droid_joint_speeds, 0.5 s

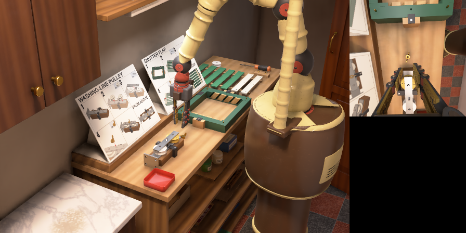R joints -24 16 43 99 0 21 -79, 466 194 106, 1 1 -100, -97 -22 -1, 33. Torso joints 408. Base. Camera -739 1577 1148, 58 -65 -49, -74 -67 1

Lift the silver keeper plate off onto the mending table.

[-0.40, 0.12, -0.06, -0.15, 0.00, 0.09, 0.40, 0.66, 0.000, 0.000, 0.000, 0.000]
